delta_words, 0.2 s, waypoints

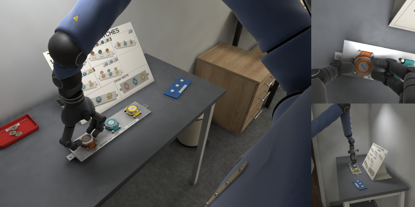R -244 594 501, -1 100 -1, 57 1 82, 37, tips 0 -31 158, 15 29 160, -15 29 160. Base. Camera 1511, 0 65 76, 100 0 0

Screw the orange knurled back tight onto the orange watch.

R right 0 cw 30 close 15t500509496i500493497m500493497 B500500500
